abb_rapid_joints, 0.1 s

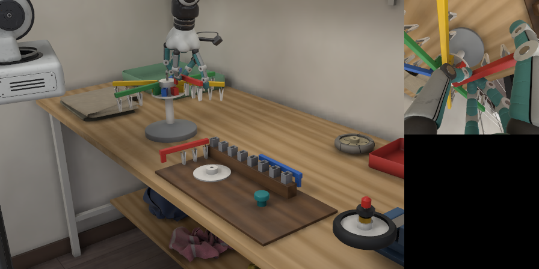R joints -12 28 113 21 41 162, 522 157 993, -5 22 -97, -97 -24 0, 8, tips 0 -12 146, 89 -29 145, 7 10 145, -6 10 145, -89 -29 145. Torso joints 770. Base. Camera 73 -1281 1387, 31 88 -36, 94 -35 -5
MoveAbsJ [-11.8,28.1,113.3,20.7,40.6,162.2], vmax, fine, tool0;
g_MoveTo 7.7;
Set_thumb [0.0,-12.0,145.6];
Set_index [89.1,-28.8,144.8];
Set_middle [6.6,9.9,145.4];
Set_ring [-6.2,9.9,145.5];
Set_little [-88.9,-28.7,144.8];
Set_torso [769.8];
Set_base [0.0,0.0,0.0];

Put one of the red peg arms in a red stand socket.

MoveAbsJ [-13.4,28.6,113.2,21.5,39.9,163.0], vmax, fine, tool0;
g_MoveTo 0.0;
Set_thumb [0.0,9.2,131.0];
Set_index [89.8,-29.0,144.8];
Set_middle [-3.1,-6.4,133.4];
Set_ring [2.3,-7.6,133.5];
Set_little [-89.5,-28.9,144.7];
